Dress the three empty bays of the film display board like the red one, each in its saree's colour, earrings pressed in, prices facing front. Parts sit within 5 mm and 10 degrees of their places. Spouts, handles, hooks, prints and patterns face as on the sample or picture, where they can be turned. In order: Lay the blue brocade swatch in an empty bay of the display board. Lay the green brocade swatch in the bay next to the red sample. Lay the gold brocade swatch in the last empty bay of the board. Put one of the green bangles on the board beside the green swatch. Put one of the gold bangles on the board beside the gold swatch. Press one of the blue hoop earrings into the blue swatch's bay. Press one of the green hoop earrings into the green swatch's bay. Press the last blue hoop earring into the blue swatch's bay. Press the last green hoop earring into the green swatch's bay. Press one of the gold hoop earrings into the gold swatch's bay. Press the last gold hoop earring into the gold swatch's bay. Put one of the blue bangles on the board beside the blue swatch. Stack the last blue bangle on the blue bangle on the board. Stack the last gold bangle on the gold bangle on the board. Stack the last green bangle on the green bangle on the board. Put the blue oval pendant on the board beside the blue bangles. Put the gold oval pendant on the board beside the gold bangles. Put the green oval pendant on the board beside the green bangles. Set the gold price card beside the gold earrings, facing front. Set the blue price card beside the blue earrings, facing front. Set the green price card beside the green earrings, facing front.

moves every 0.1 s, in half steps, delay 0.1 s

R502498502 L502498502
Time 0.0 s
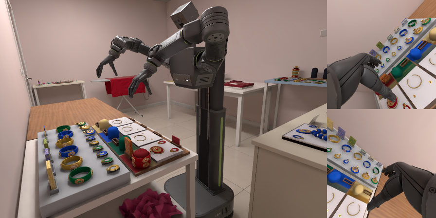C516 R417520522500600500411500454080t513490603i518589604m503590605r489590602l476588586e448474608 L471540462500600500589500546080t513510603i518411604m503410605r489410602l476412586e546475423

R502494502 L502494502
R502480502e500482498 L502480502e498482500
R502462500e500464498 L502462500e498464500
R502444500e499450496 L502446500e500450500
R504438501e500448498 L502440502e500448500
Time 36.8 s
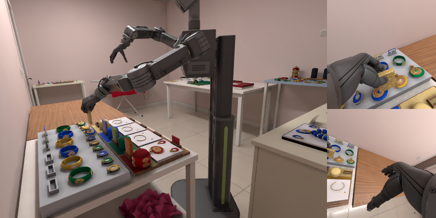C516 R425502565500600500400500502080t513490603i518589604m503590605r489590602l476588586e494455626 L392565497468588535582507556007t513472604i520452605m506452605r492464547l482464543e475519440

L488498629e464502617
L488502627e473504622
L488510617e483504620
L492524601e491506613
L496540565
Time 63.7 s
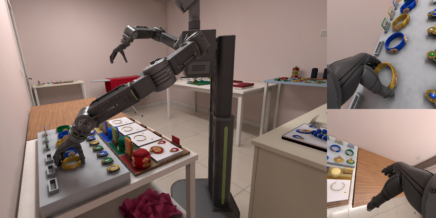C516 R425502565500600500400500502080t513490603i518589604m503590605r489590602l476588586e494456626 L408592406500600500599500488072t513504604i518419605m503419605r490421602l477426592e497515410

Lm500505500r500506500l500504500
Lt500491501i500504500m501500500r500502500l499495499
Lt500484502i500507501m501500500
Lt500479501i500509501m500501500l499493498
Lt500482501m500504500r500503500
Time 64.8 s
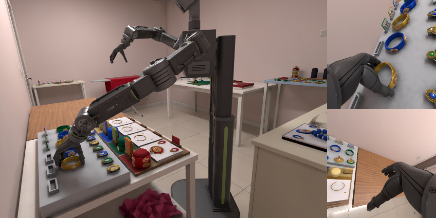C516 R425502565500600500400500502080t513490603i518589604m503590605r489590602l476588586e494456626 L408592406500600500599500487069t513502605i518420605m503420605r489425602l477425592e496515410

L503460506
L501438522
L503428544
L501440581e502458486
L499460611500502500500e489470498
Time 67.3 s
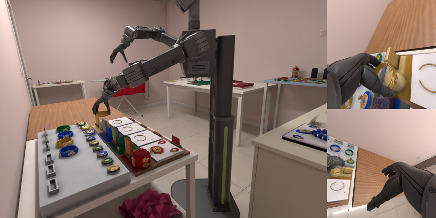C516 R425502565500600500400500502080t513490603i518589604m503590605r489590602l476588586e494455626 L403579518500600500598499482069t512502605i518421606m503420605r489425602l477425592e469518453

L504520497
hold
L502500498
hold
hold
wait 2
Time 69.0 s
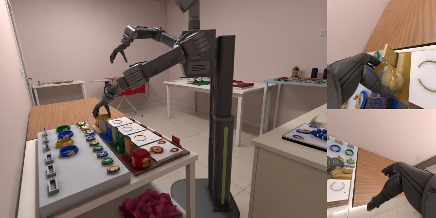C516 R425502565500600500400500502080t513490603i518589604m503590605r489590602l476588586e494455626 L403583517501600500598499481069t512502605i518421606m503420605r489425602l477425592e470519454

L502550500
L502568498
L502570498
L504558497500500500500
L504538499
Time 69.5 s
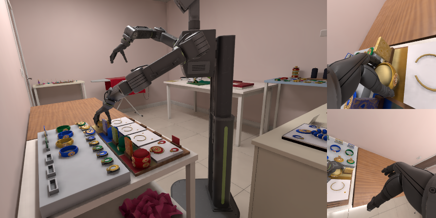C516 R425502565500600500400500502080t513490603i518589604m503590605r489590602l476588586e494455626 L403595518502600500598499481069t512502605i518421606m503420605r489425602l477425592e472525459

L504520499
Lt501485501i499508501
hold
hold
Lt500488501i499506500m500503500r500502500
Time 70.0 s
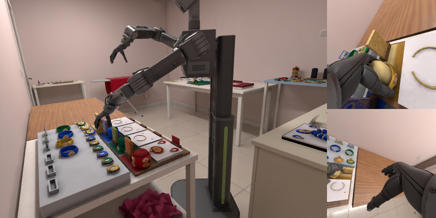C516 R425502565500600500400500502080t513490603i518589604m503590605r489590602l476588586e494455626 L403599518501600500598499481069t513502605i518420606m503420605r489425602l477425592e473526460

L502500498t500496500i500502500m500501500r500501500l500499500
Lt500501500i500499500m500499500r500499500
Lt500501500i500499500m500498500r500498500
Lt500502500i500498500m500498500r500497500l500498499
L502494500t500502500i500498500m500497500r500497500l500497499
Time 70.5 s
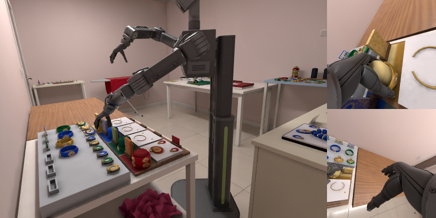C516 R425502565500600500400500502080t513490603i518589604m503590605r489590602l476588586e494455626 L403599517501600500598499481073t513505604i517419605m503419605r489424602l477424591e473526460

L502472500t500503500i500498501m500496500r500496500l500496498
L502444500i500497500m500496500r500493500l500494497e487472480
L504418497i500497500r500492500l500493497e483458470
L504404497l500494497e483452468
L502396498l499495497
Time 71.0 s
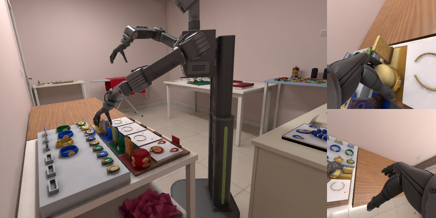C516 R425502565500600500400500502080t513490603i518589604m503590605r489590602l476588586e494455626 L403589518501600500598499481080t513508604i518415606m503414605r489415602l477418589e470520455

L502400498
L502430498
hold
hold
hold
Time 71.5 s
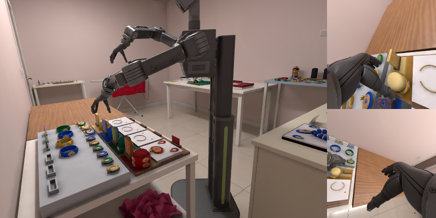C516 R425502565500600500400500502080t513490603i518589604m503590605r489590602l476588586e494455626 L403574518501600500598499481080t513508604i518414605m503414605r489413602l477417588e469514451

hold
hold
L504498499 B500499501
B502496509
B506490525
B510483542
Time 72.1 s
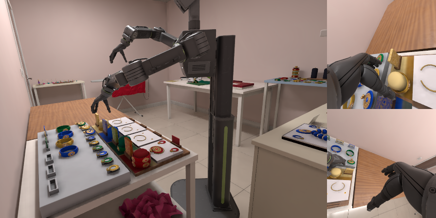C516 R423501562500600500400500499080t513490603i518589604m503590605r489590602l476588586e490455626 L403573514501600500599499484080t513508604i518414605m503414605r489413602l477417588e470514451

B513477555
B515473563
B516472566
B516474564
B514477557
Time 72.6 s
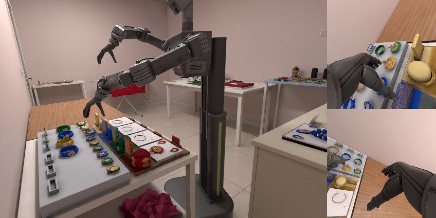C516 R408502545500600500403500476080t513490603i518589604m503590605r489590602l476588586e459455621 L399574493501600501600499507080t513508604i518414605m503414605r489413602l477417588e480514446

B511482545
B507488529
B503495512
hold
hold
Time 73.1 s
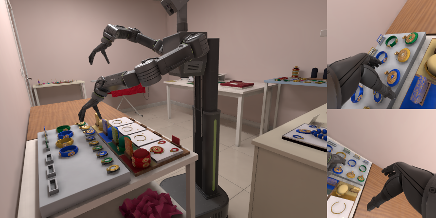C516 R403502536500600500406500467080t513490603i518589604m503590605r489590602l476588586e447455617 L399574483501600501599499516080t513508604i518414605m503414605r489413602l477417588e484514444

B500500501
Lt500501500i499499500m500512499r500506501l500498499
Lt500502499i497498499m501536488r500526497l501514504
Lt500502499i496498499m502546467r502549476l504541495
Li496498499m502534461r502544459l506549473
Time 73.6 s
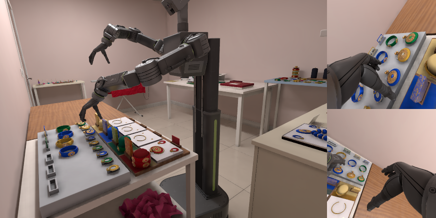C516 R403502535500600500406500466080t513490603i518589604m503590605r489590602l476588586e446455617 L399574483501600501599499517066t513510603i515413605m504449593r489442597l478434594e484514444

Lt500501500m501515470r502524459l504533458
Lr501506476l502509468
Ll500499485
Lr500500498l500500497
L503502493500504500500t500495501i500505501r500500499l500500497
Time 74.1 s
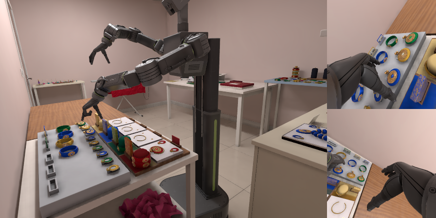C516 R403502535500600500406500466080t513490603i518589604m503590605r489590602l476588586e446455617 L400574483501600501599499517060t513510603i513411604m505464563r491467557l482468552e484514444

L507506481500512500500t500491500i500510498
L510514464500522502500t499489495i500511495r500500499
L514522447500532502500t499487489i500512488
L516530435500540502500t500489490i500508493
L517534428500544502500t500495499i500504499m501500499r500500499
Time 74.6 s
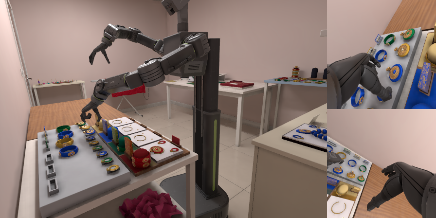C516 R404502535500600500406500466080t513490603i518589604m503590605r489590602l476588586e446455617 L401578475501600500600499498034t513493595i513429595m505464563r491467556l482468550e489515439

L515534431500542502500t500500498i500500498r500499500
L516532433500540502500t500499497i500500498
L513536443500534502500t500497498i500502499r500500499
L510542458498526502500t500500498i500500498r500501500
L508544474498516502500t500499499i500499500
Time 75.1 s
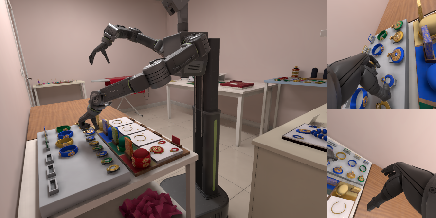C516 R404502535500600500406500466080t513490603i518589604m503590605r489590602l476588586e446455617 L404586461500600501595500470031t513491594i513430595m506464562r492466555l482468550e494516435

L504536489t500497498i500503499r500500499
L504524497500504500500t500500498i500500498r500499500
Lt500499499i500502499
Lt500496500i501504499m500500498r500499498l500499498
Lt500501500i500499499m500500501r500500501l500500501
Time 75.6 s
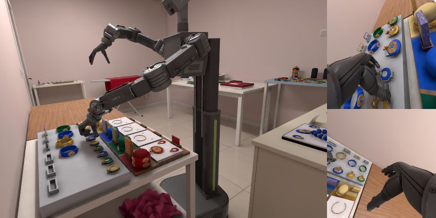C516 R404502535500600500406500466080t513490603i518589604m503590605r489590602l476588586e446455617 L404591460500600500594500466028t513489591i513432593m506464561r492466555l482467549e494519436

L504500499l500500501
Lr500500501
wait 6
L502498502
L503498504
hold
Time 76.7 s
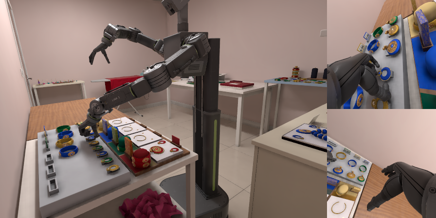C516 R404502535500600500406500466080t513490603i518589604m503590605r489590602l476588586e446455617 L404592460500600500594500467031t513491591i513430591m506464563r492466555l482467550e494519436

L503498504
hold
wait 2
L501496506
L502496512500502500500e491494506
hold
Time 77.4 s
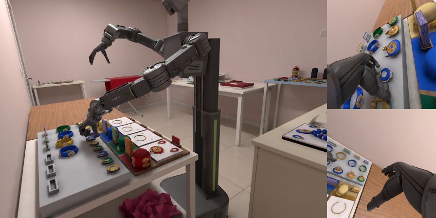C516 R404502535500600500406500466080t513490603i518589604m503590605r489590602l476588586e446455617 L404591461500600500594500466031t513491591i513430591m506464563r492466555l482467550e493519437

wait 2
L502498502
hold
L502500502t500498499i500503500
L502510502t500496499i500505500
L502520500498500500500
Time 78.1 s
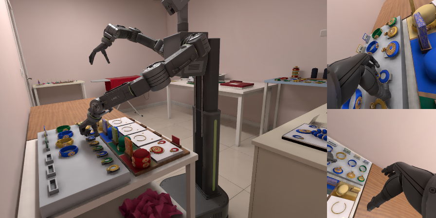C516 R404502535500600500406500466080t513490603i518589604m503590605r489590602l476588586e446455617 L404592462500600500594500466028t513489591i513433592m506464563r492466555l482467550e493519437

L502518500t501495500i501505500
Lt501496500i501505500
Li501505500
Lt500498500i500505500
Lt499501500i500501500m500500499
Li500501499m500500498r500500498l501500498
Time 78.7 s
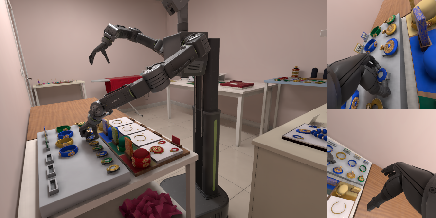C516 R404502535500600500406500466080t513490603i518589604m503590605r489590602l476588586e446455617 L404594461500600500594500466020t514485591i514439592m506464563r492466555l482467550e492520438

Lt500498499i500503499m500500497
Lr500500498
L504492501m500500498r500500498l500499498
L504482501m500500498
L504466499t500499500
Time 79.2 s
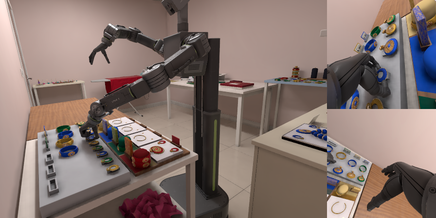C516 R404502535500600500406500466080t513490603i518589604m503590605r489590602l476588586e446455617 L404594462500600499594500466020t513484590i514439592m506464559r492466553l482467548e492519438

L505450503
L516434522
L531424544
L549424569
L562434587
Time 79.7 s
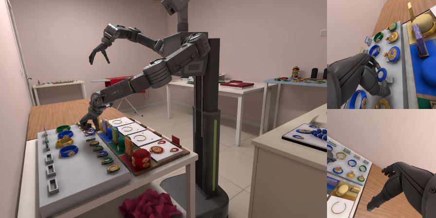C516 R403502535500600500406500466080t513490603i518589604m503590605r489590602l476588586e446455617 L407582466500600499594500466020t514484591i514439592m506464558r492466552l482466547e496513431

L573458602e510488486
L576480609
L579494613
L579504613
L576520609
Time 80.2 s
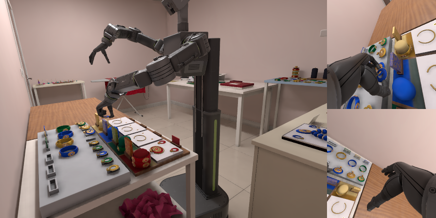C516 R404502535500600500406500466080t513490603i518589604m503590605r489590602l476588586e446455617 L422575489499600499594500466020t514484591i514439592m506464558r492466552l482466547e497515430

L573536606
L573546604e489556544
L573550602e490556550
L570550596
L563550589
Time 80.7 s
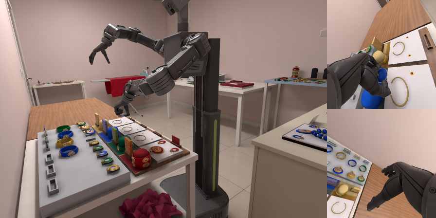C516 R404502535500600500406500466080t513490603i518589604m503590605r489590602l476588586e446455617 L438583512500600499594500466020t514484591i514439592m506464558r492466552l482466547e496527440

L549554567
L533556541
L517550520
L507536507
L504520499
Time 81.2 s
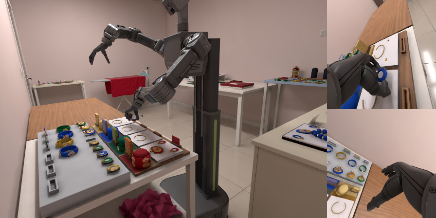C516 R404502536500600500406500466080t513490603i518589604m503590605r489590602l476588586e446455617 L446595524500600499594500466020t514484591i514439592m506464558r492466552l482466547e497536448

hold
hold
L502498500
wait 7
L502500498
hold
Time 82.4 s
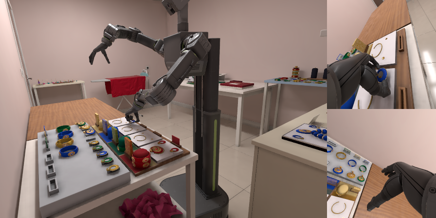C516 R404502535500600500406500466080t513490603i518589604m503590605r489590602l476588586e446455617 L446597524500600499594500466020t514484591i514439592m506464558r492466552l482466547e498536448

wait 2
L504502497500504498500
L503506493500506498500
L503512493
L503516495500504500500
hold
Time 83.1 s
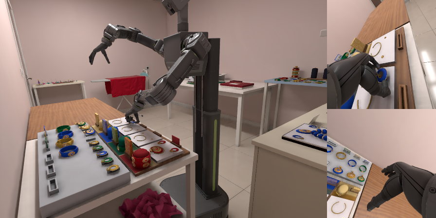C516 R404502535500600500406500466080t513490603i518589604m503590605r489590602l476588586e446455617 L446599523501600499593499463020t514484591i514439592m506464558r492466552l482466547e498536447

hold
L502500500
L502500500
hold
Li500502499
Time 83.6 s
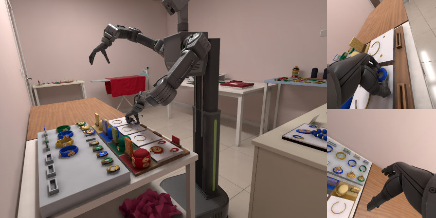C516 R404502535500600500406500466080t513490603i518589604m503590605r489590602l476588586e446455617 L446600523501600499593499462020t514484591i514439592m506464558r492466552l482466547e498536447

Li500501500
Lt500501500i500499500
Lt500502500i500499500
Lt500503500i500498500
hold
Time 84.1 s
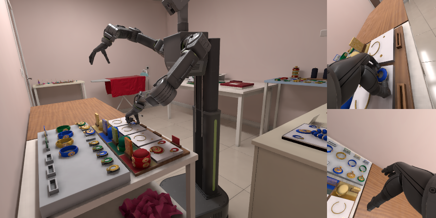C516 R404502535500600500406500466080t513490603i518589604m503590605r489590602l476588586e446455617 L446600523501600499593499462022t514486591i514438592m506464558r492466552l482466547e498536447

Lt500501500
Lt500499500i500499500m500500502r500500502l500500501
Lm500500503
Lm500500503l500500501
Lr500500502l500500501
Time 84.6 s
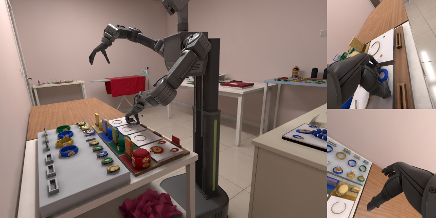C516 R404502535500600500406500466080t513490603i518589604m503590605r489590602l476588586e446455617 L446600523501600499593499462023t514486591i514436592m506464561r492466554l482466548e498536447

Lm500500501l500500501
Ll500500501
hold
L502498500t499502500i499497500
L504488497500500498500t499503500e491490495
L505480493497500496500i500497500e489484492
L513480478494500487500e486474486
L517488467492500477500e485470484
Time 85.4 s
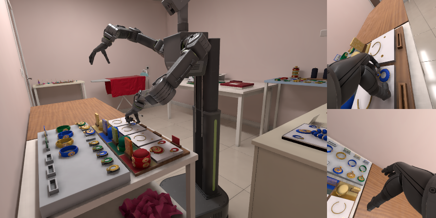C516 R403502535500600500406500466080t513490603i518589604m503590605r489590602l476588586e446455617 L447597521504600498593496462027t513489591i513433592m506464562r492466555l482466549e497534446

L516496471493500479500
L510502484
L505508495
L504510499
hold
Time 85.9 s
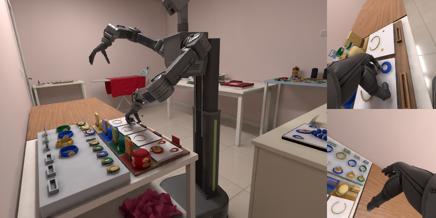C516 R404502535500600500406500466080t513490603i518589604m503590605r489590602l476588586e446455617 L449598518513599495592486463028t513489591i513433591m506464562r492466555l482466549e496532444

Li499499500
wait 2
L502484500t500502500i499497501
L501466494
L493448471500500502500
L482440440
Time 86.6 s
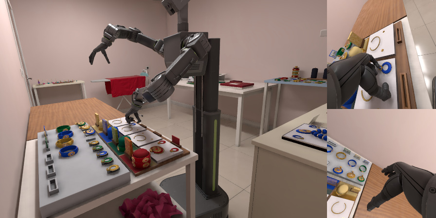C516 R403502535500600500406500466080t513490603i518589604m503590605r489590602l476588586e446455617 L449595517513599495592486463031t513490591i513430592m506464562r492466555l482466549e496530442

L474440411503498504500
L469444394503498504500i500501500e529438429
L467448384503498506500e537436429
L467450382
L465456380501498506500
